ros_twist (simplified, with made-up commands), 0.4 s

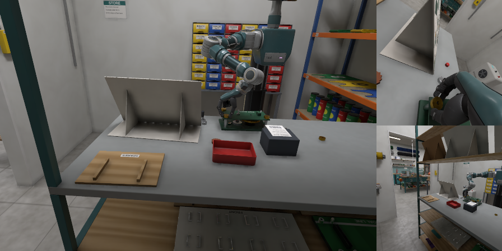R 516 -358 81, 1 0 -100, -47 -88 -1, 20, tips 14 29 124, 24 64 125, 6 64 125, -10 41 58, -22 40 52. Base. Camera 1533 -608 455, -92 6 -39, 5 100 2

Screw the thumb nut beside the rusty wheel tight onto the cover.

twist: {linear: {x: 0.000, y: 0.000, z: -0.001}, angular: {x: 0.02, y: -0.01, z: -2.06}}
gripper: {position: 0.005}
thumb: {thumb_x: 0.001, thumb_y: 0.015, thumb_z: -0.005}
index: {index_x: -0.001, index_y: -0.009, index_z: -0.002}
middle: {middle_x: 0.000, middle_y: -0.009, middle_z: -0.002}
ring: {ring_x: 0.000, ring_y: 0.005, ring_z: -0.002}
little: {little_x: -0.001, little_y: 0.002, little_z: -0.002}
cmd_vel: {linear: {x: 0.000, y: 0.000}, angular: {z: 0.000}}
